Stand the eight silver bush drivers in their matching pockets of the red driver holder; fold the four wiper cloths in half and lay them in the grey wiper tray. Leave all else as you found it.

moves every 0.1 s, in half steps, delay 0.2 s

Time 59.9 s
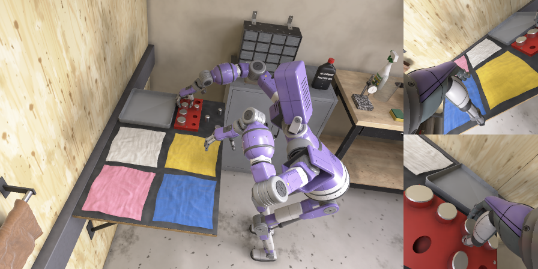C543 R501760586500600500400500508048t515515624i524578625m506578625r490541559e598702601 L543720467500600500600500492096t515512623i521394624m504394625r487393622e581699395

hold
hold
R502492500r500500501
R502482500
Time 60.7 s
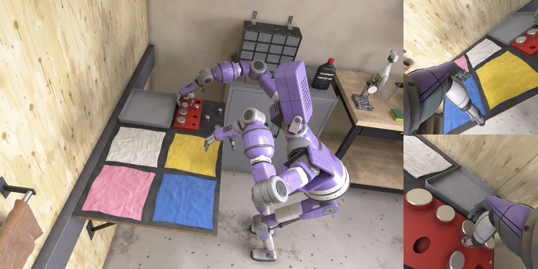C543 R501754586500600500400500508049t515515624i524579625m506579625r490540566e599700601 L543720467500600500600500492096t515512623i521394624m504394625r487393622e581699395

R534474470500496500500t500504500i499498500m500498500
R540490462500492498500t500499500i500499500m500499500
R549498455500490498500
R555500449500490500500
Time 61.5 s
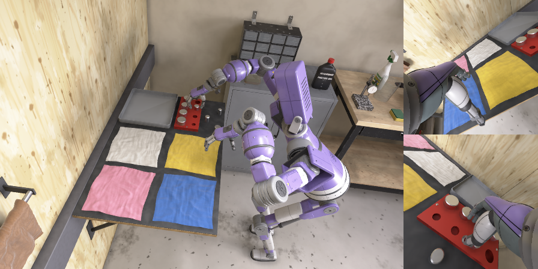C543 R520749569500600500400500498044t515517624i524576625m506576625r490540566e610695606 L543720467500600500600500492096t515512623i521394624m504394625r487393622e581699395

R568500438498488500500
R566502440498490498500e518502509
R559502443500490498500
R555502447500490498500
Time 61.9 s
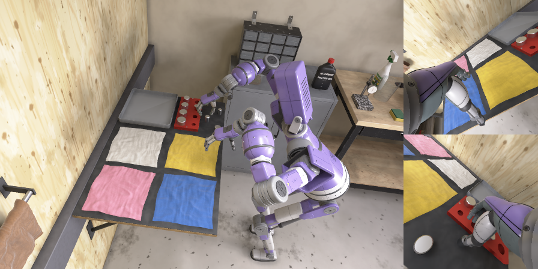C543 R534749556500600500400500490044t515517624i524576625m506576625r490540566e616695608 L543720467500600500600500492096t515512623i521394624m504394625r487393622e581699395

R547502457500490498500
R542506460498490500500
R534518468498494500500
R527530476
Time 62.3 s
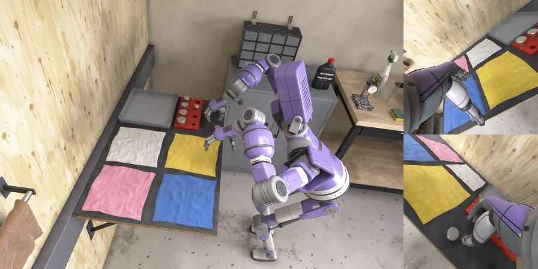C543 R545750546500600500401500483044t515517624i524576625m506576625r490540566e617694609 L543720467500600500600500492096t515512623i521394624m504394625r487393622e581699395

R517538485
R506538494
R500532500
R500524500
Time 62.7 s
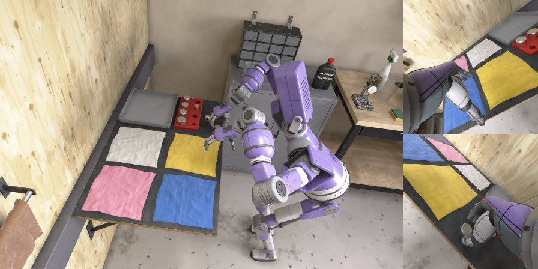C543 R549757543500600500402500482044t515517624i524576625m506576625r490540566e616695609 L543720467500600500600500492096t515512623i521394624m504394625r487393622e581699395

R500514500
hold
hold
hold
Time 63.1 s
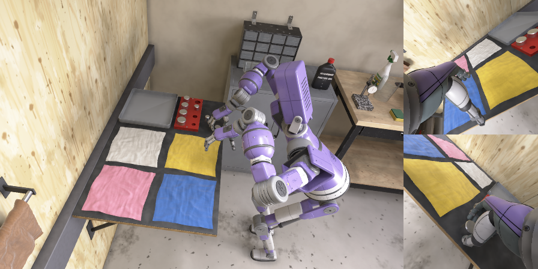C543 R549760543500600500402500482044t515517624i524576625m506576625r490540566e615696609 L543720467500600500600500492096t515512623i521394624m504394625r487393622e581699395

R500502500t500505500i500495500m500494500
R498506500t500511500i500489500m500489500
Rt500512500i500488500m500488500
Rt500511500i500489500m500489500
Rt500500499i499500500m500498499
Rt501511497i499497499m500495497r500500499
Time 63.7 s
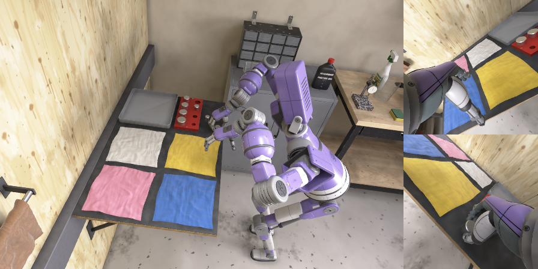C543 R549761543500600500402500482028t515524625i524567626m506568626r490540566e614696609 L543720467500600500600500492096t515512623i521394624m504394625r487393622e581699395

Rt502523493i498492497m499490495r500500497
Rt503530490i498487496m499486494
Rr500500497
Rt502528490i498486495m500485494r500500497
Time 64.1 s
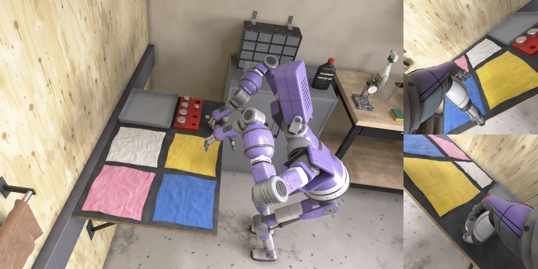C543 R549761543500600500402500482026t515525624i524566625m506567625r490540564e614696609 L543720467500600500600500492096t515512623i521394624m504394625r487393622e581699395

R500498502
R500490502r500501497
R500482500
R500470498i498486496r500501497
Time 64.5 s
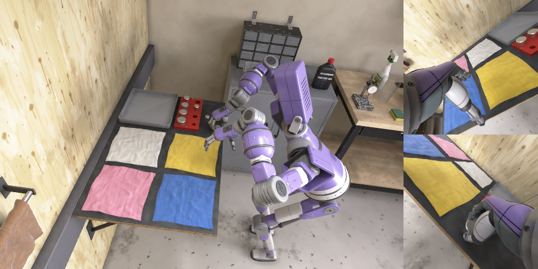C543 R549761543500600500402500482026t515526624i524566625m506567625r490540560e615696609 L543720467500600500600500492096t515512623i521394624m504394625r487393622e581699395

R500460500
R498450508e514494501
R493446514r500501498
R488460527
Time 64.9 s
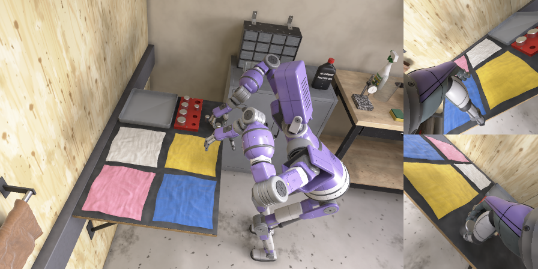C543 R549754543500600500402500482025t515526624i524566625m506567625r490541557e617694609 L543720467500600500600500492096t515512623i521394624m504394625r487393622e581699395

R480472539500504500500
R475488551500508500500
R472496561502510500500
R468500568502510500500
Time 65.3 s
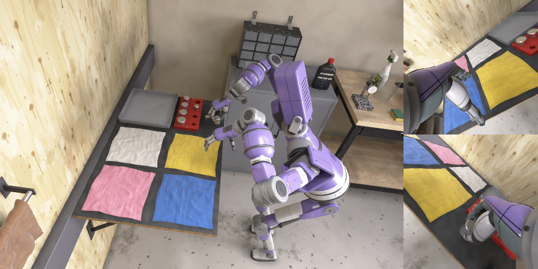C543 R545746549500600499401500484025t515526624i524566625m506567625r490542556e621695610 L543720467500600500600500492096t515512623i521394624m504394625r487393622e581699395

R464500576500510500500
R461500582500510500500
R459500588500512500500
R459500590502512500500
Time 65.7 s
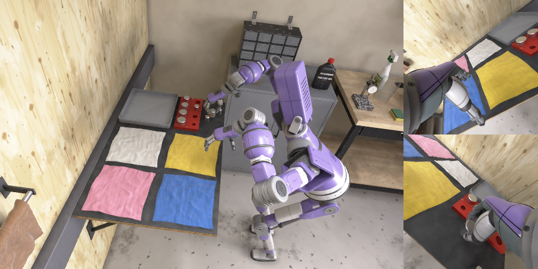C543 R538746564500600500400500491025t515526624i524566625m506567625r490542556e623699613 L543720467500600500600500492096t515512623i521394624m504394625r487393622e581699395

R459500588502512502500
R461500584502510502500
R465500578500510500500e490512501
R468498568500510500500
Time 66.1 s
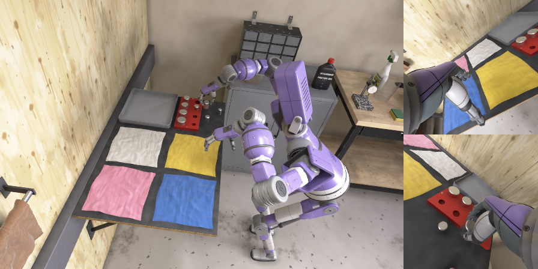C543 R530746583500600500400500500025t515526624i524566625m506567625r490542556e623701613 L543720467500600500600500492096t515512623i521394624m504394625r487393622e581699395

R470500560500510500500
R475506551502508502500
R479514545
R486526529502502500500
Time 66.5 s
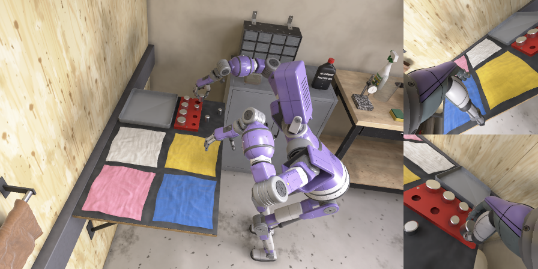C543 R523747597500600500400500506025t515526624i524566625m506567625r490542556e620702613 L543720467500600500600500492096t515512623i521394624m504394625r487393622e581699395

R491532516
R498530506
R500522500
hold
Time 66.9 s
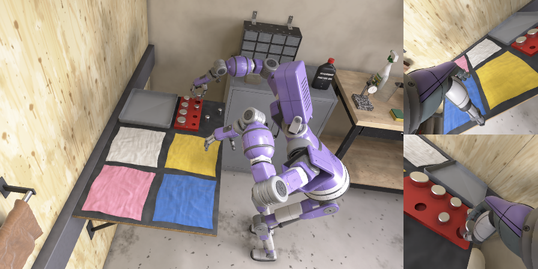C543 R520752602500600500400500508025t515526624i524566625m506567625r490542556e618704613 L543720467500600500600500492096t515512623i521394624m504394625r487393622e581699395

R500504500
R500500500
hold
hold
hold
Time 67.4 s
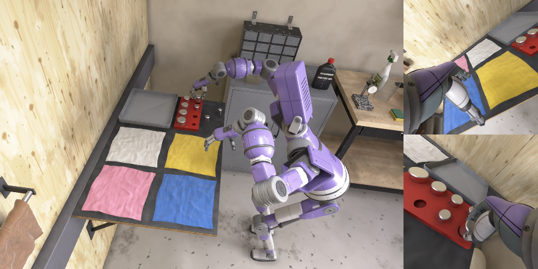C543 R520755602500600501400500508025t515526624i524566625m506567625r490542556e618704613 L543720467500600500600500492096t515512623i521394624m504394625r487393622e581699395

R500502500
R500504500498502500500
R500508500
R500508500
R500510500
R500510500
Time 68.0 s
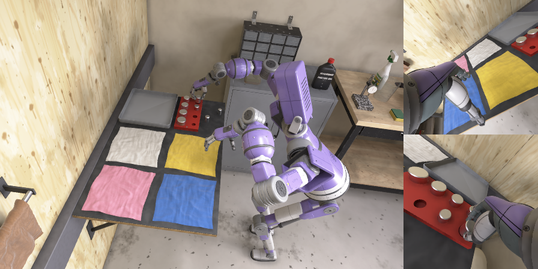C543 R520756602500600500400500509025t515526624i524566625m506567625r490542556e618705613 L543720467500600500600500492096t515512623i521394624m504394625r487393622e581699395

R500508500
R500508500
R500508500
R500510500
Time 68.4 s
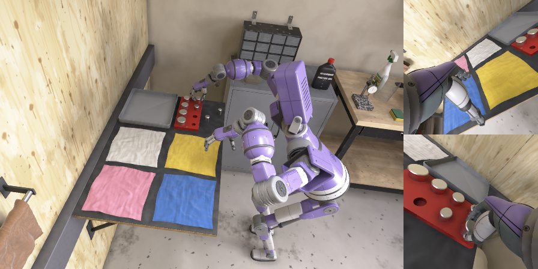C543 R520758602500600500400500509025t515526624i524566625m506567625r490542556e618705613 L543720467500600500600500492096t515512623i521394624m504394625r487393622e581699395

R500510500
R500510500
R500506500
hold
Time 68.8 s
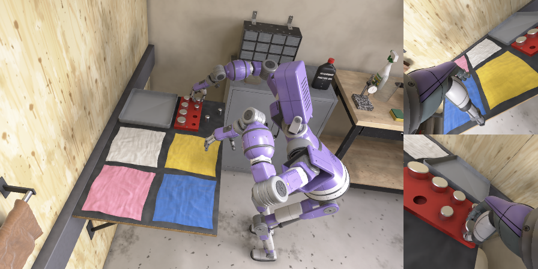C543 R520760602500600500400500509025t515526624i524566625m506567625r490542556e618706613 L543720467500600500600500492096t515512623i521394624m504394625r487393622e581699395

hold
R500500500
hold
hold
hold
R500500500
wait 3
Rt501520494i498490497m500489496r500501500
Rt500506499i499497499m500497499r500501500
Rt500499500i500501500m500501500r500499500
Rt500499500i500502500r500499500
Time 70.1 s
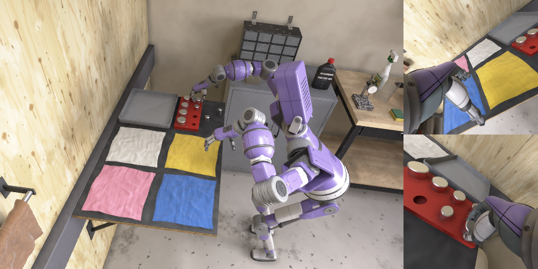C543 R520760602500600500400500509026t515525624i524566625m507567625r490543556e618706613 L543720467500600500600500492096t515512623i521394624m504394625r487393622e581699395

Rt500499500i500502500m500502500
Rt500498500i500502500m500502500
Rt500495500i500506500m500506500r500500502
Rt500494500i500506500m500506500r500499505
Rt500496500m500504500r500498508
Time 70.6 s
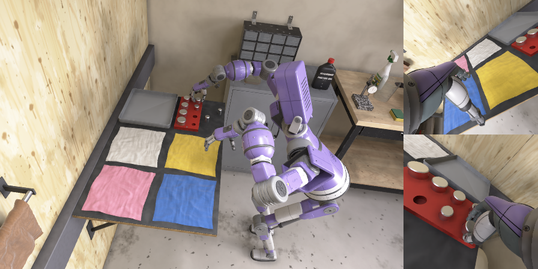C543 R520760602500600500400500509034t515522624i524570625m506571626r490542556e618706613 L543720467500600500600500492096t515512623i521394624m504394625r487393622e581699395

Rt500499500
Rr500500505
Rr500500503
hold
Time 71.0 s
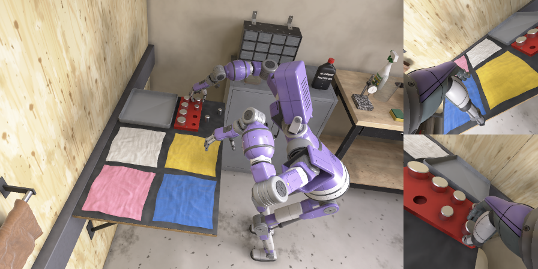C543 R520760602500600500400500509042t515518624i524574625m506575626r490540564e618706613 L543720467500600500600500492096t515512623i521394624m504394625r487393622e581699395

hold
R500492500
R500482500
R502468498
R502460492t500503500i500498500m500497500
